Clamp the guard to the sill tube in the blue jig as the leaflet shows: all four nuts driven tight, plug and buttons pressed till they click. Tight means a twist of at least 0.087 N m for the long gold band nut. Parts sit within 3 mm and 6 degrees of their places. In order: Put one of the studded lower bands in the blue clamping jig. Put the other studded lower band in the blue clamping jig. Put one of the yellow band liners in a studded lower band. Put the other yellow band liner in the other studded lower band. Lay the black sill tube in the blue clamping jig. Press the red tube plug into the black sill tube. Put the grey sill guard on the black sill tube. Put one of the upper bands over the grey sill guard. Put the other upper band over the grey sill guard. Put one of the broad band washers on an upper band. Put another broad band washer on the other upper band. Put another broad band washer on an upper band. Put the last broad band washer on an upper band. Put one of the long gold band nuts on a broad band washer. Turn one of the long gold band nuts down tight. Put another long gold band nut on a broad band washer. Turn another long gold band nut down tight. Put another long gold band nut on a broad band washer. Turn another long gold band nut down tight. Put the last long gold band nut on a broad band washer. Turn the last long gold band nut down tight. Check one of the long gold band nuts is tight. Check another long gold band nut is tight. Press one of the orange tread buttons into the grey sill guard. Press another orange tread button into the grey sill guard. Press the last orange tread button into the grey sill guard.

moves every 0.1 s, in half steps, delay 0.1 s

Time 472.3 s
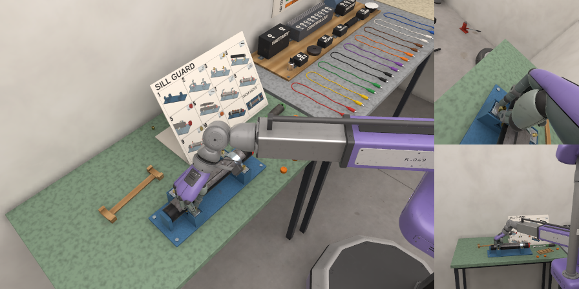C548 R484714375500600501430500429000t511539623i520557622m507535578r492530574l483532564e526662394

Rt507512495
hold
Rt502500499i499502500
Rt501497499i499505500
Rt501496499i499505500
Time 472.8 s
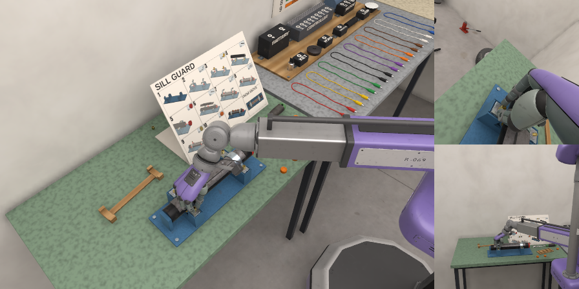C548 R484714375500600501429500429000t516538622i517559622m506535580r492530575l483532565e526663394

Rt497497500i502503500
Rt492500500i506500500
Rt489504500i509497500
Rt490506500i508495500
Rt497507500i504494500
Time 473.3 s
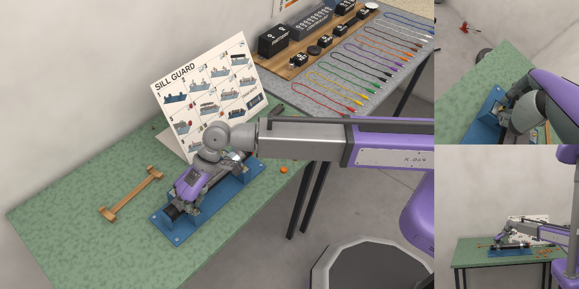C548 R484714375500600501429500429000t509536622i522563622m506535581r492530575l483532565e526663394

Rt503510499i498492499
Rt508513497i495490497
Rt510511498i496493498
hold
Rt507510497i498496499
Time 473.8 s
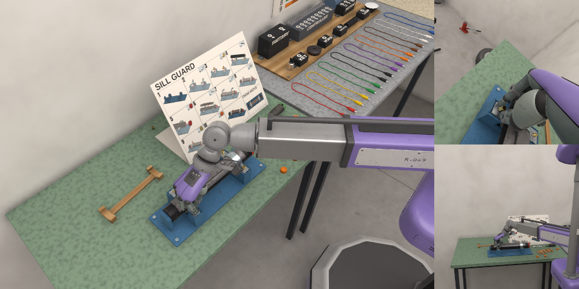C548 R484714375500600501430500429000t509539623i523555621m506536581r492530575l483532565e526663394

Ri497494498
Rt507511496
Rt507511495i497493498
Rt507512495
hold
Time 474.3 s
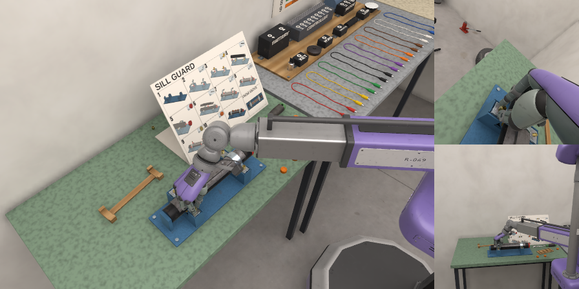C548 R484714375500600501430500429000t513538623i520558622m506535581r492530575l483532565e526663394

Ri499492498
Rt502501499i498502500
Rt501499499i498505500
Rt501497499i499506500
Rt499497499i501504500
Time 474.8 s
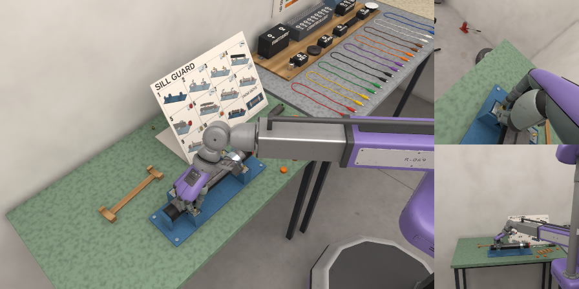C548 R484714375500600501429500429000t516537623i516561622m506535581r492530575l483532565e526663394

Rt494499499i505502500
Rt490502500i509498500
Rt489505500i509495500
Rt494506500i506494500
Rt501509499i500493499
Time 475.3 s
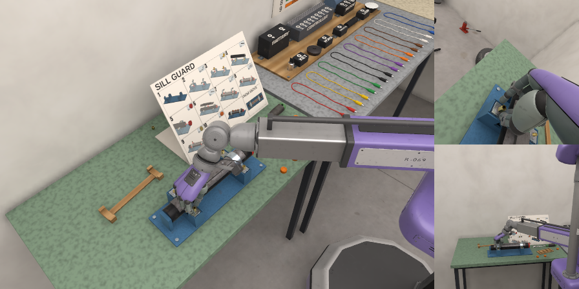C548 R484714375500600501429500429000t507536622i524562622m506535581r492530575l483532565e526663394

Rt506512498i496490498
Rt508514497i495490497
Rt508510498i497495499
hold
Rt508510497i498495499
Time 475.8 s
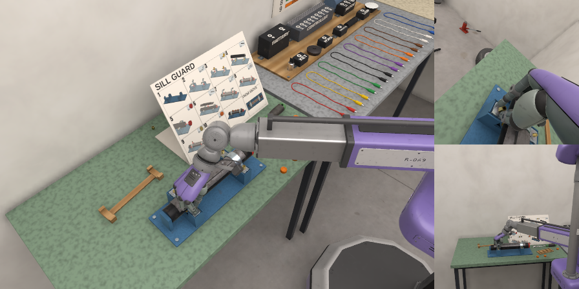C548 R484714375500600501430500429000t509539623i523555621m506536581r492530575l483532565e526663394

Rt507511496i497494498
Rt507511495i497494498
Rt507512495i497493498
Rt507512495
hold
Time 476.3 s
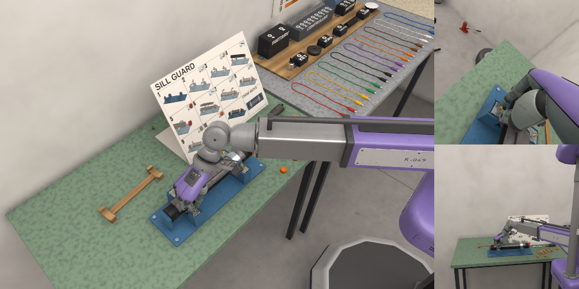C548 R484714375500600501430500429000t513538623i519557622m506535581r492530575l483532565e526663394

hold
Rt502500499i498503500
Rt502497499i498506500
Rt501497499i499506500
Rt496498500i503503500
